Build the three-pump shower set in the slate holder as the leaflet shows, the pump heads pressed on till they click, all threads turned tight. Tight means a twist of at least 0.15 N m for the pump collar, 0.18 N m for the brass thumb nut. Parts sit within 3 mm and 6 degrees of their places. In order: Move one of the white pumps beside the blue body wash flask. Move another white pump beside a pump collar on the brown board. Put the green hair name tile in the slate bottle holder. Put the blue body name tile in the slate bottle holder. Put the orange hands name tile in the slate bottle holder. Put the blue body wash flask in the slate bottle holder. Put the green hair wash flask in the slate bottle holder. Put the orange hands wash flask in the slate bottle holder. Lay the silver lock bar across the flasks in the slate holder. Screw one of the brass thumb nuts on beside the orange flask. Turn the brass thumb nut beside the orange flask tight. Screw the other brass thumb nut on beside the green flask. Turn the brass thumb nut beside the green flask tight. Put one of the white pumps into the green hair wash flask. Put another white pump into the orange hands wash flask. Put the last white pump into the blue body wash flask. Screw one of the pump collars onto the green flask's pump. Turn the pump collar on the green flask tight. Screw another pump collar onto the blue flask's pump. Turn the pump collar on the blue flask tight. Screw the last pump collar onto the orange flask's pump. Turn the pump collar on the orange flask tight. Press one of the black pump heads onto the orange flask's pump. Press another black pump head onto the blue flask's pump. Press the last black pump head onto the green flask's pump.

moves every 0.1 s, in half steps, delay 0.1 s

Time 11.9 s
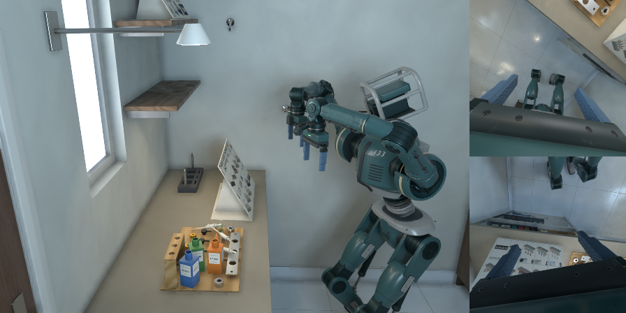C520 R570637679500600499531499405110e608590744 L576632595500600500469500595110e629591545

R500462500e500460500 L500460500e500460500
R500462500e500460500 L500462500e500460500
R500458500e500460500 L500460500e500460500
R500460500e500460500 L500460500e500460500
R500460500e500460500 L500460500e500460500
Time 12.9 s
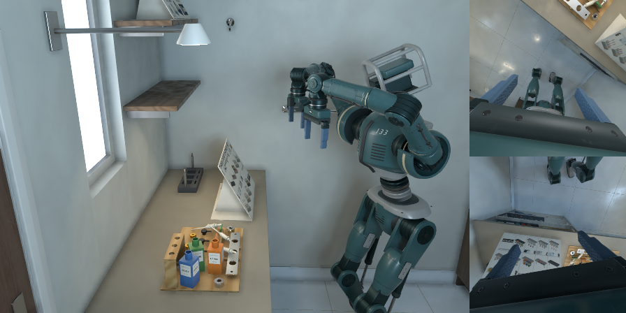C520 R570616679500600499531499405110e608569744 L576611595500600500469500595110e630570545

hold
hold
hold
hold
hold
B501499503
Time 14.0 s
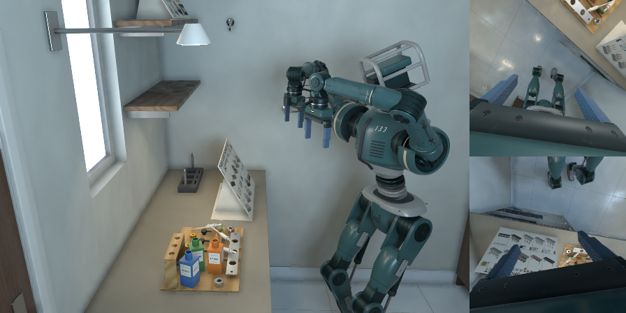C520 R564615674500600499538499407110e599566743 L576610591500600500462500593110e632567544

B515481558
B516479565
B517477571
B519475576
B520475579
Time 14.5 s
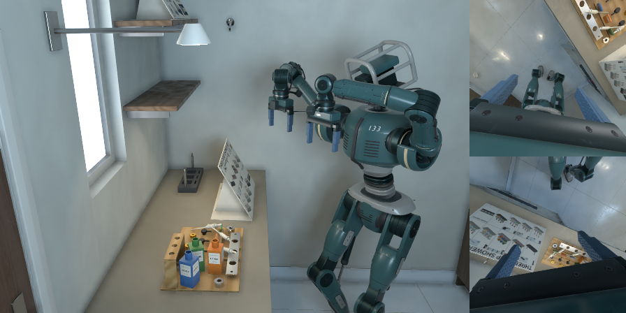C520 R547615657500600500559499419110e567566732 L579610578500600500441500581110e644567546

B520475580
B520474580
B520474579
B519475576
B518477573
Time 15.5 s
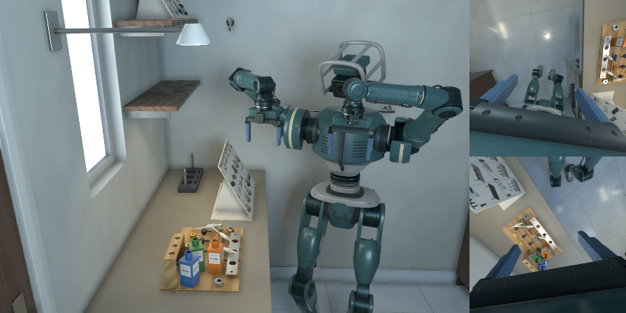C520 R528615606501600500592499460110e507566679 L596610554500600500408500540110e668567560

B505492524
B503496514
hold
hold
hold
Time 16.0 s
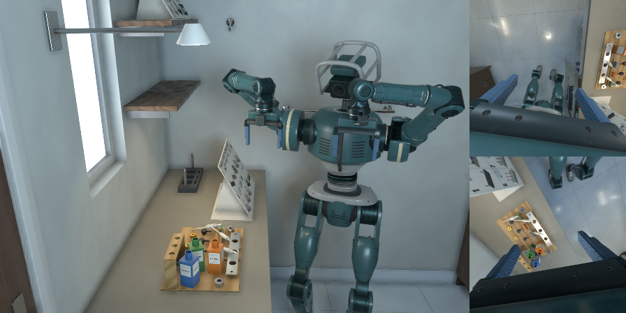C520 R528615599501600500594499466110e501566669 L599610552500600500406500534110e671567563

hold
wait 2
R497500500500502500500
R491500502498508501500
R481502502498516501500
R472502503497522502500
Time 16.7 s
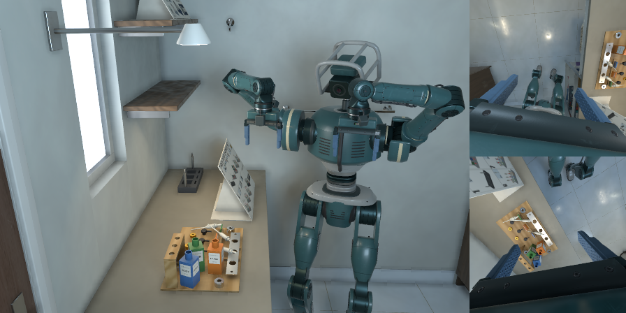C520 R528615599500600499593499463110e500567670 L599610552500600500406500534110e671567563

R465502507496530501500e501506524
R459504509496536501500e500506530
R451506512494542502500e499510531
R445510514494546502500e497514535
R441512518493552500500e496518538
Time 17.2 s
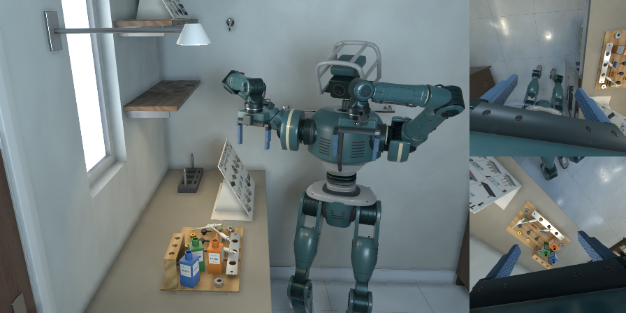C520 R518616601499600496578498438110e500569676 L599610552500600500406500534110e671567563

R437516520493556498500e496522538
R435520524493560498500e495526539
R433526528493564498500e495530539
R435532530495566496500e493534538
R439538532495566494500e492538536
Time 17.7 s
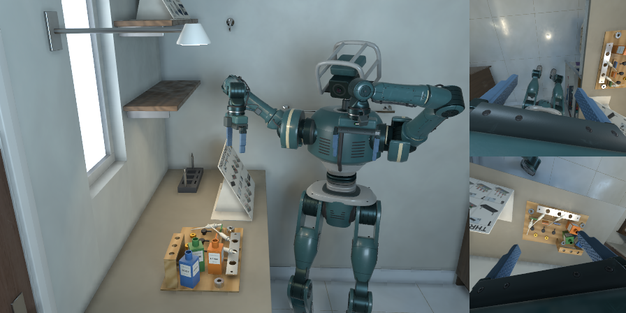C520 R500621607497599490535492407110e498576687 L599610552500600500406500534110e671567563

R440544530495566494500e493540533
R443550531497568492500e491542532
R450556530498568491500e491546527
R458560527498566491500e490548523
R464566522500564490500e488550514
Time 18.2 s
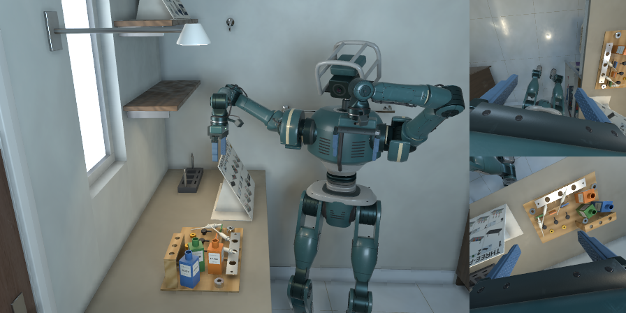C520 R485634615498599488472488405110e496587696 L599610552500600500406500534110e671567563

R471568517502562489500e488548511
R477570513503558490500e488550507
R483570508504554492500e487548502
R488568504504552492500e487548500
R493566500505550494500e487544493
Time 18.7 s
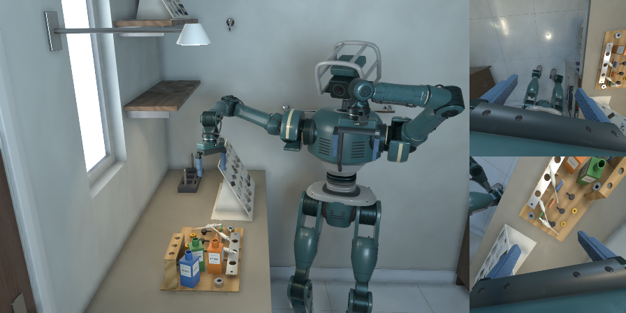C520 R477652620502599489425494434110e493601698 L599610552500600500406500534110e671568563

R498562497506546495500e487538490
R501558494508542497500e487532487
R502554493506538498500e488532484
R502550493504534499500e490528487
R504542492506530501500e491520484
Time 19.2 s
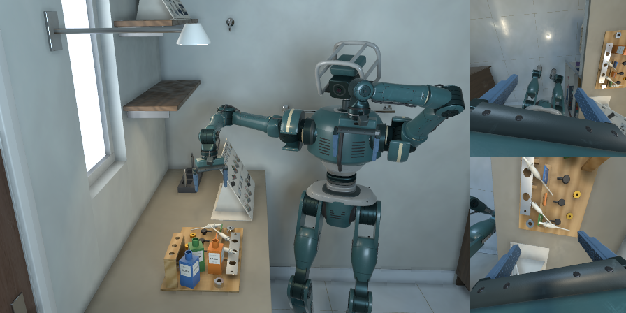C520 R477669619504600494404502471110e489611695 L599610552500600500406500534110e671567563

R504538492506528501500e489518483
R504534492504524502500e491518484
R502526493504520502500e493512488
R504522495504518502500e493508488
R504518495502514503500e493506490
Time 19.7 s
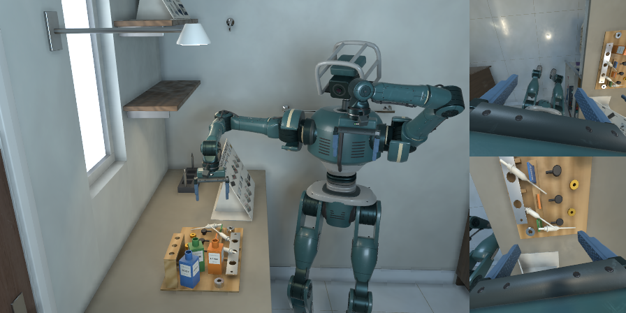C520 R478679617502600498400502495110e487616691 L599610552500600500406500534110e671568563

R502514496502510503500e495506494
R500510497501508502500e497504492
R499506498e498502494
R500502500500502500500e498500497
Re499500498
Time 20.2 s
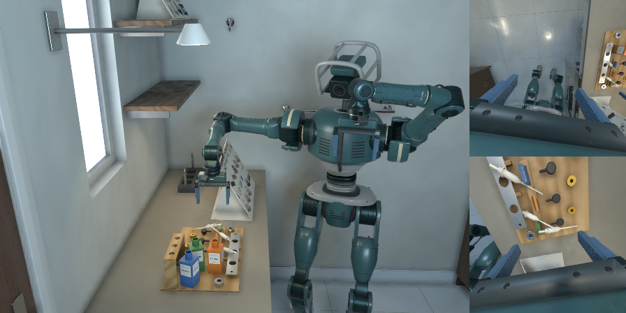C520 R478682616500600500400500505110e486617689 L599610552500600500406500534110e671568563

hold
hold
E495502
E474509
E442521
E409533
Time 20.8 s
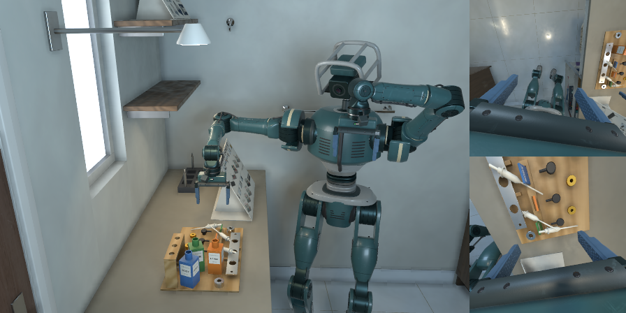C520 R478682616500600500400500505110e486617689 L599610552500600500406500534110e671567563

E387540
E383542
E397537
E428526
hold
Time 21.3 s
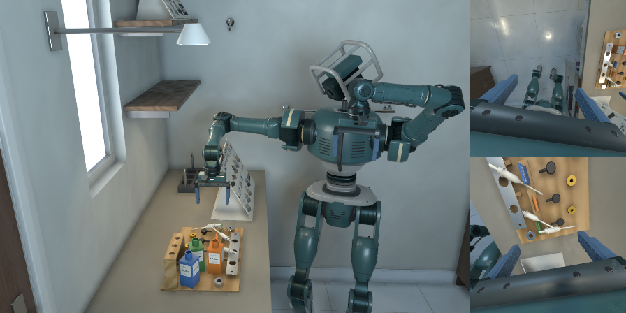C520 R478682616500600500400500505110e486617689 L599610552500600500406500534110e671567563

hold
hold
hold
hold
hold
R502500498500502500460
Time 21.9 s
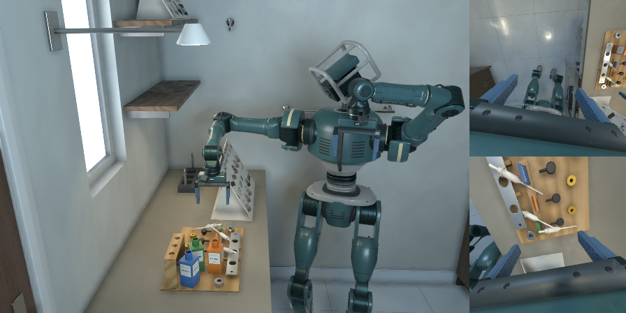C520 R478682616500600500400500505110e486617689 L599610552500600500406500534110e671567563

R510500494501512504460
R521500488503526507460
R541500480504546511460
R555500475504564517460
R564500471504574521460
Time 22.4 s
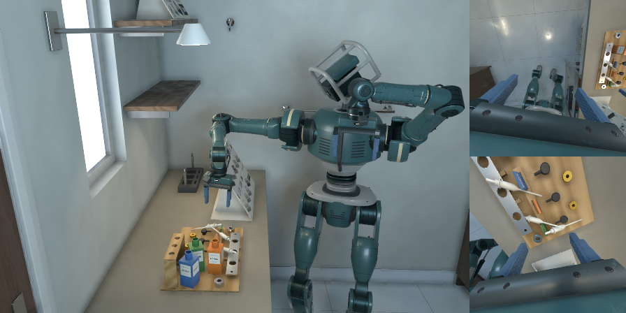C520 R484682613494600503405493530076e485617686 L599610552500600500406500534110e671567563

R565500467501578523460
R562500460497580524464
R555498453494580527500e487510399
R549498445492578529500e496510389
R540500437489578530500
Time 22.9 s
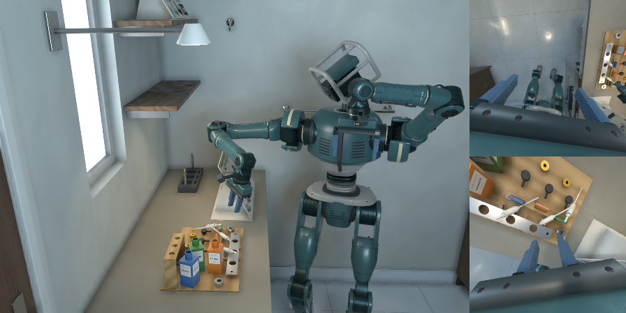C520 R500682602477596513452477585031e481621665 L599610552500600500406500534110e671568563

R531516433487578530500
R521530431486576534500
R511546429484574535500
R504558425480570537500
R500564426476566536500
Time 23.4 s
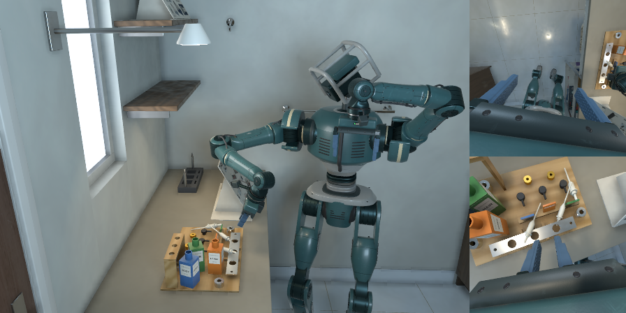C520 R506689584461589524525485596026e486628635 L599610552500600500406500534110e671568563

R499562430474562533500
R499548447478548526500e541526445
R499530465484530517500
R498514483490514508500
R499506496
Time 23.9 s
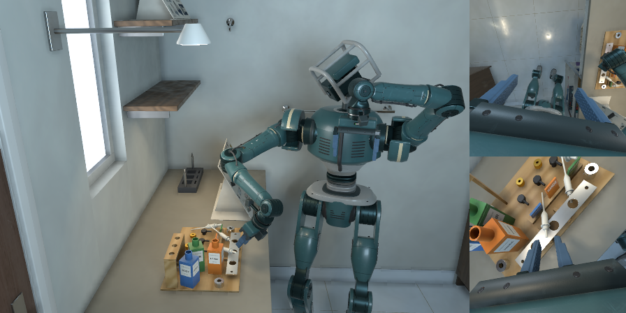C520 R506702569452583529564511576026e497637617 L599610552500600500406500534110e671567563

R498500500498500500500
R500500500
hold
R495506503502500498500
R489514504505502497500
R482528506507502495500
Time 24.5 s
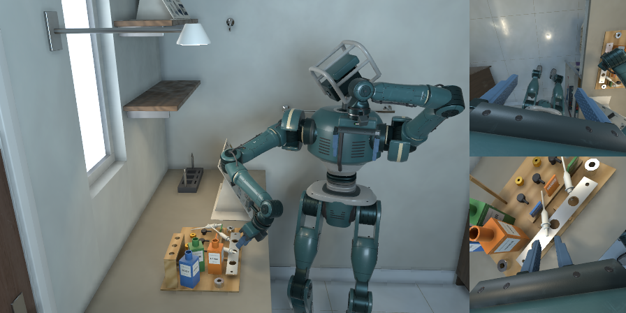C520 R506702569452583528564512576026e498637617 L599610552500600500406500534110e671567563

R479536510507502495500
R477536511507504495500
R479532510507504497500
R486524507
R493514505500500500474
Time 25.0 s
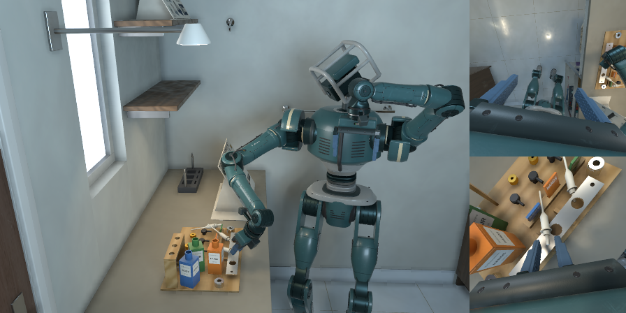C520 R500711572456583535567504574026e498640618 L599610552500600500406500534110e671567563

hold
hold
hold
hold
hold
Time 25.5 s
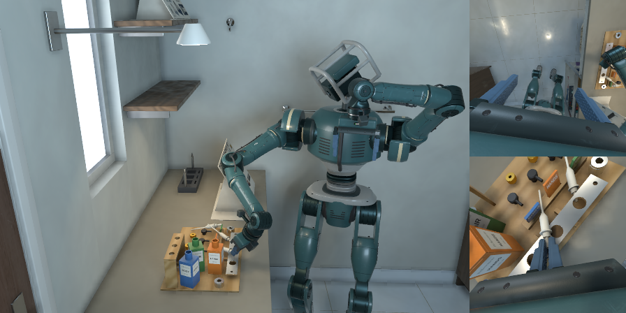C520 R500713572456583535567504574006e498641618 L599610552500600500406500534110e671567563

hold
R500498502
R497494503
R492486507
R488476510496500499500
R477452501489504495500
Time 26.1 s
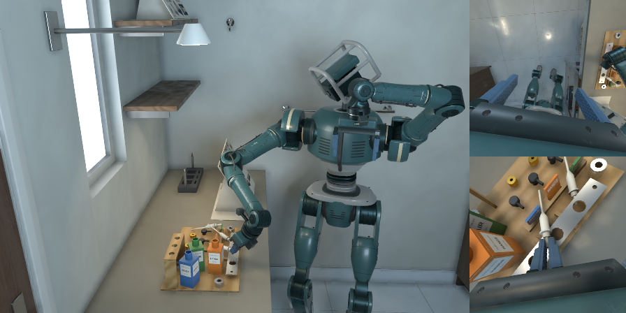C520 R499711573456583535567504574006e497640619 L599610552500600500406500534110e671567563

R468424489481510494500
R458398475473514490500
R454386467468514489500
R450380467464516486500
R450378467464516486500
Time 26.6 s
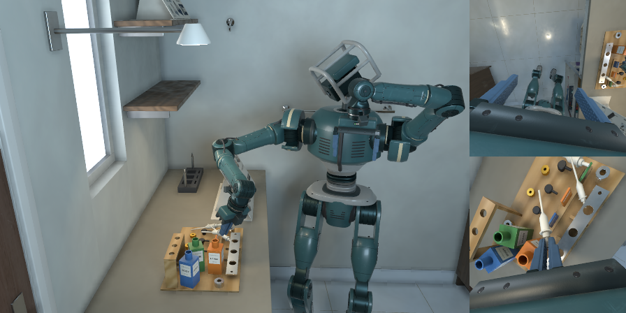C520 R489686568466592518575515565006e489630629 L599610552500600500406500534110e671567563

R450378465465516484500
R449382462463514482500
R442402459460516479500e490470527
R433428451452516475500e491478525
R423464440444516467500
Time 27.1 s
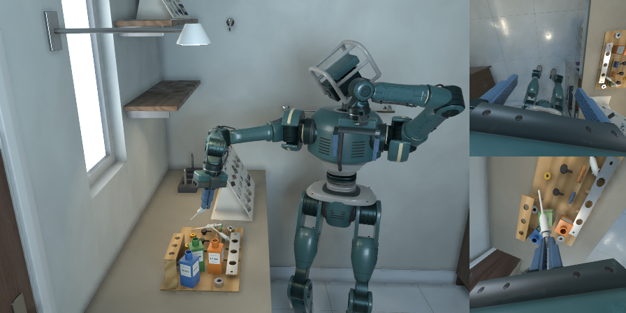C520 R474656558484598487587520546006e485620637 L599610552500600500406500534110e671567563

R412490434439518462500
R410506435438516458500
R415508438442514459500
R433506453454510467500
R454506465470508477500
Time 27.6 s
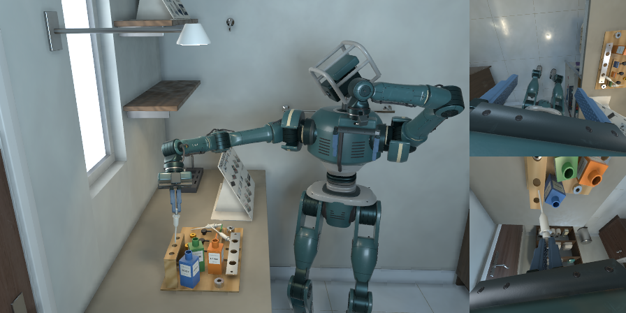C520 R451653541512578439597505525006e484623638 L599610552500600500406500534110e671568563

R477506483484504488500
hold
hold
hold
hold
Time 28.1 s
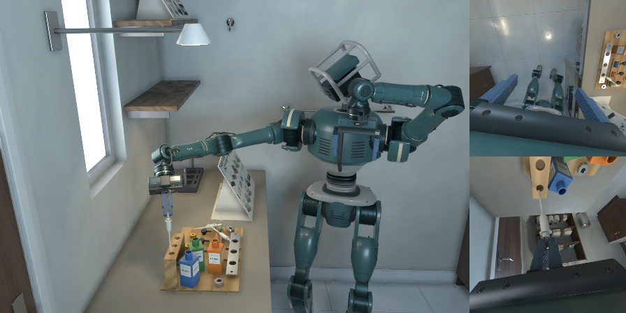C520 R447654538516570430598500522006e486625633 L599610552500600500406500534110e671568563

hold
R502506498
R503510497498500498500
R503516495
R503518495
R503516497
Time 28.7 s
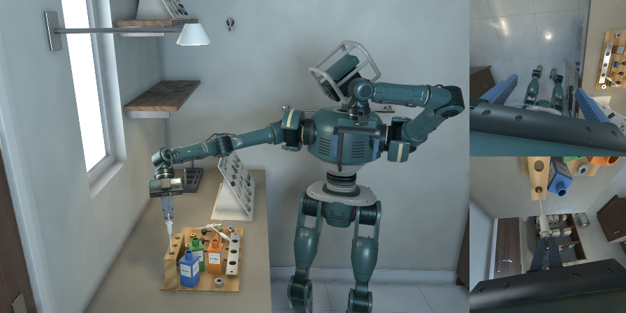C520 R448656537516570430597499522006e487626633 L599610552500600500406500534110e671568563

R500510498
hold
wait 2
R500502502
R500506502
R500512500
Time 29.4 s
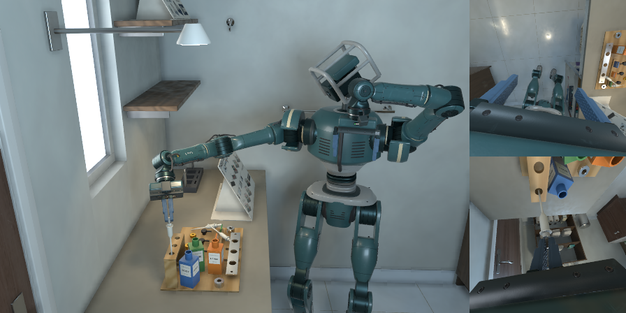C520 R448658537516570430597499522006e487627633 L599610552500600500406500534110e671568563

R500516500
R500516500
R500516500
R500512500
R500508500
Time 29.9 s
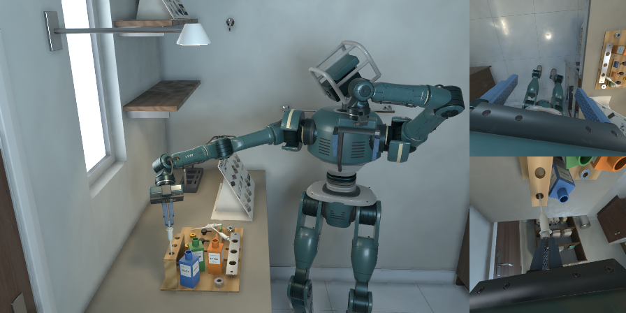C520 R448662537516570430598499522006e487629633 L599610552500600500406500534110e671568563

R500504500
hold
hold
R500508500
R500518500
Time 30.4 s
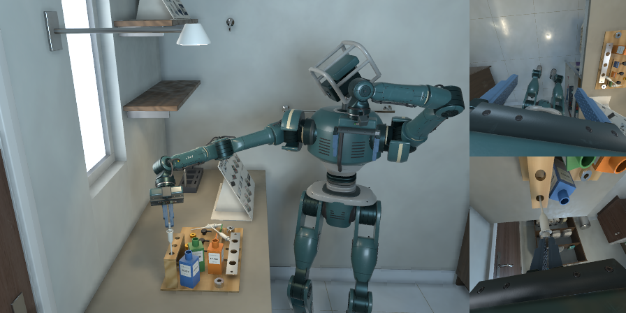C520 R448663537516570430598499522006e487630633 L599610552500600500406500534110e671568563

R500530500
R500538500
R500536500
R500524500
R500512500
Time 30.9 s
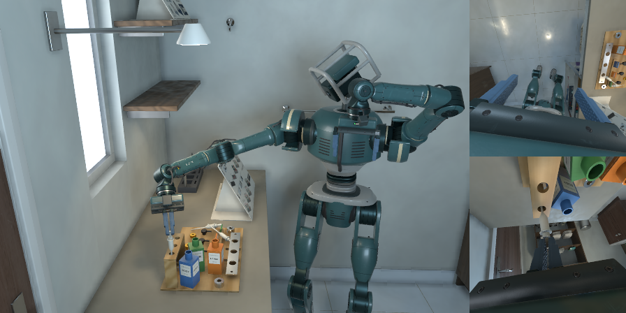C520 R448672537516570430598499522006e488633632 L599610552500600500406500534110e671568563

hold
hold
R500506500
R500512500
R500520500
R500526500498500500500
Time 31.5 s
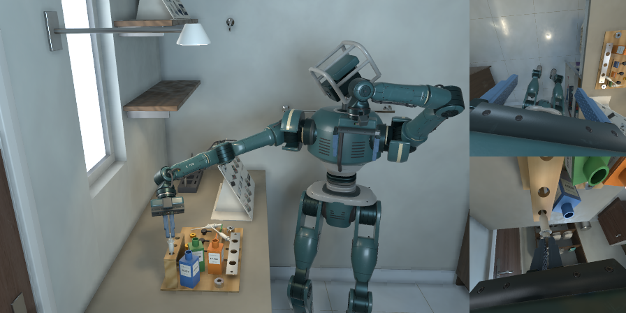C520 R448674537516570430598499522006e488634632 L599610552500600500406500534110e671568563

R500532500
R500534500
R500530500
R500528500
R500522502
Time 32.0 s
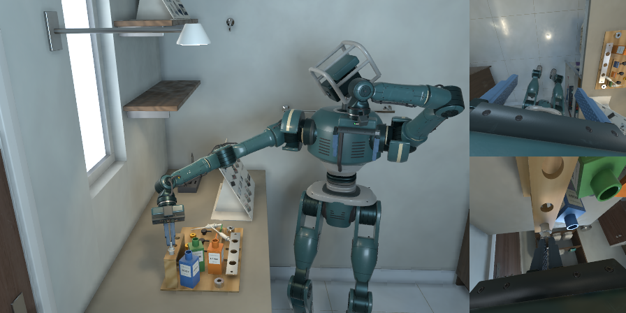C520 R448682537516569429597500522006e490637630 L599610552500600500406500534110e671568563

R500514500
hold
hold
hold
R500502500502498500513
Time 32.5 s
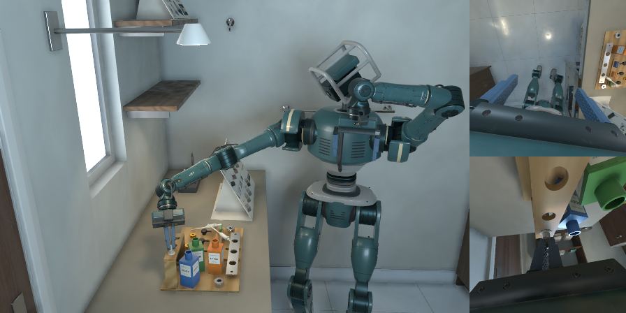C520 R447685537516569429598500522006e491638629 L599610552500600500406500534110e671568563

hold
R500500498500500500500
R500500500
R499494504500500500514
R498486508
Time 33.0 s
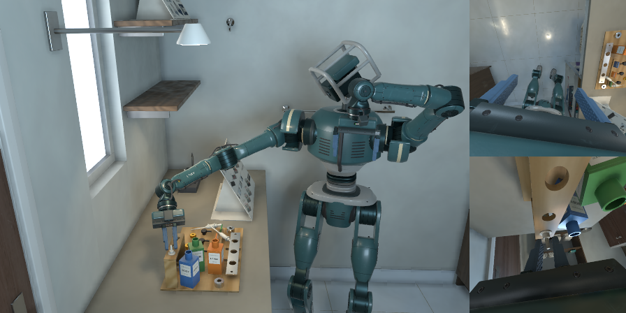C520 R448685537517569430597500523023e491638629 L599610552500600500406500534110e671568563

R502478521501498504500
R510472539502492511500
R522474560506484520500
R534486577510474531500
R548498590514468538500
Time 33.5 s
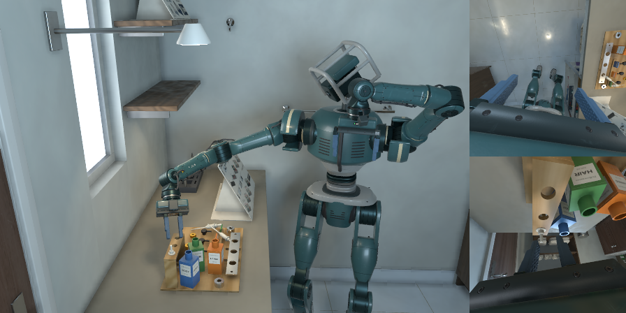C520 R451679547514573434595510531033e485636643 L599610552500600500406500534110e671568563

R557504603521464544500
R562506612527460547500
R563508616531460548500
R560514618533462546500
R557528615537468547500
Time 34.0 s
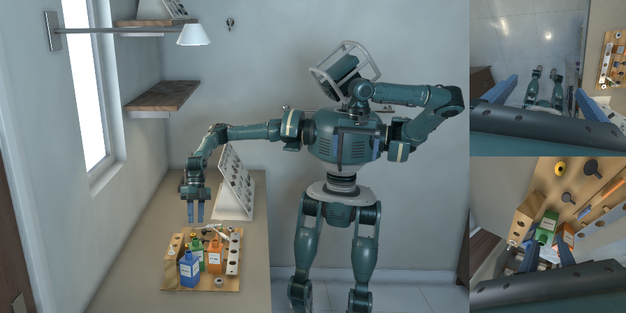C520 R467681576499589454569534564033e482625672 L599610552500600500406500534110e671568563

R553540612539472545500
R550552609540474543500
R548556607540478542500
R549556605543480538500
R545550594542484534500
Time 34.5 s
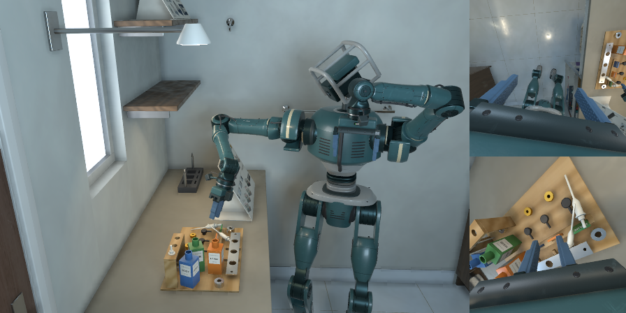C520 R481693606468594484537527589033e484618684 L599610552500600500406500534110e671568563

R534538569532488523500
R521524545521492515500
R509512523
hold
R500500500502500500500
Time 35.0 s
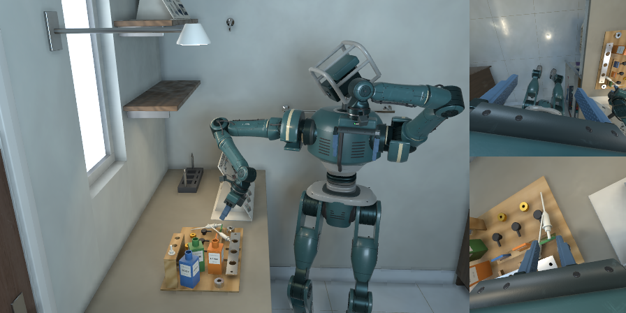C520 R487701620454589500526513596033e484622682 L599610552500600500406500534110e671568563

hold
hold
R496506499
R492516500
R485530501
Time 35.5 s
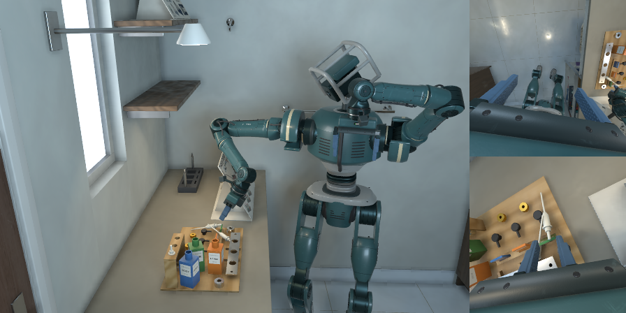C520 R487701620454589501526512596033e484622681 L599610552500600500406500534110e671568563

R479538502502500500500
R479540504
R481534502
R487522501500498500500
R494512501500498500467
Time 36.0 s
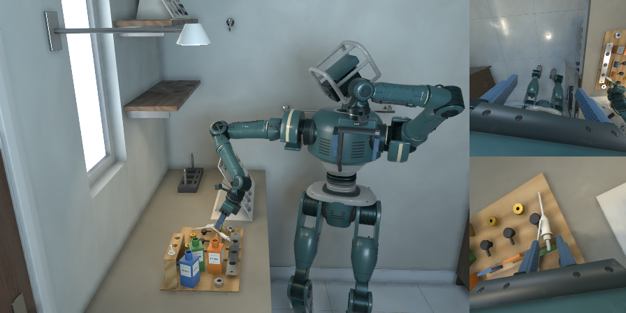C520 R482711620454589502526511596033e484625680 L599610552500600500406500534110e671568563

R498506500
hold
hold
hold
hold
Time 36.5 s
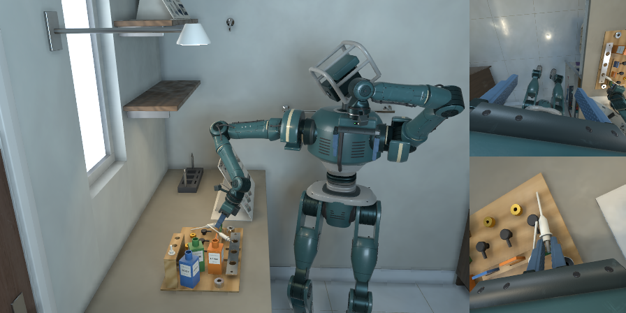C520 R481712621454589503525510596013e484625680 L599610552500600500406500534110e671568563

hold
R499498494
R501494494
R506488499498498502500
R510478500497494503500
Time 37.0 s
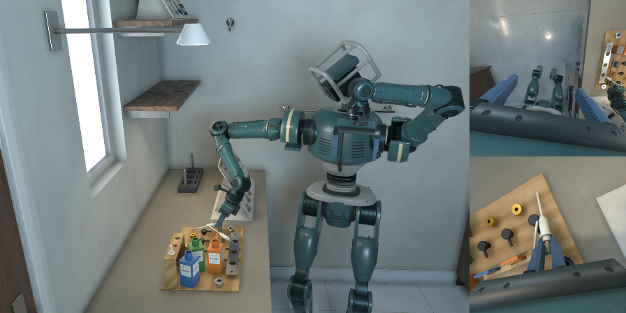C520 R482711621454589502525511596013e484625680 L599610552500600500406500534110e671568563

R505454487500478508500
R499428465503460515500
R496406444504442521500
R495394431507430526500
R496388425510424529500
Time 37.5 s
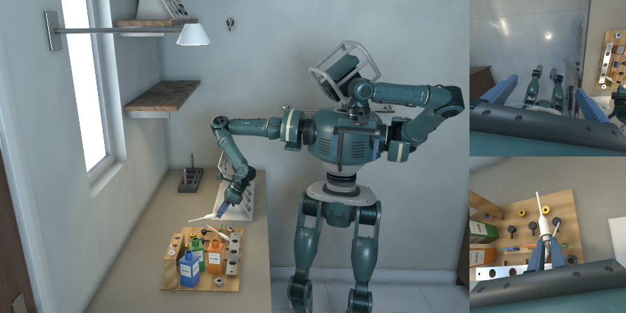C520 R482693612445582485489510599012e484620683 L599610552500600500406500534110e671568563

R496386423514424530500
R498388426520426529500
R497394428524426530500
R493412429526428532500
R486434431527430535500
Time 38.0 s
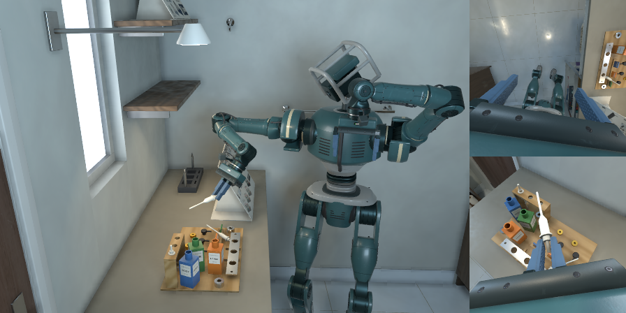C520 R482664592445572459428484568012e485616685 L599610552500600500406500534110e671568563

R480462434533432536500
R475486437537434537500
R474500439542436534500e489524455
R472502441547440531500e490522445
R469500444551442530500e492524433
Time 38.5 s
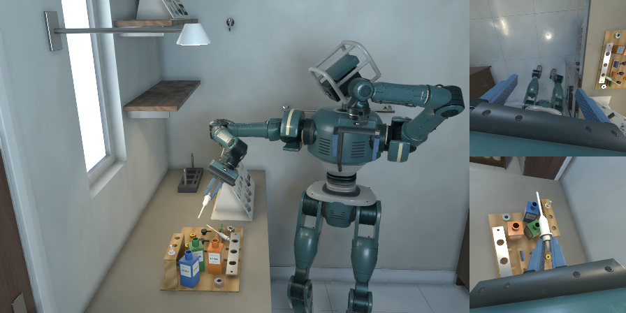C520 R476657575451572450416446504012e482622676 L599610552500600500406500534110e671567563

R466502450552446532500
R459502454551450538500
R454500459550454544500
R449498462552456544500
R447498464557458541500
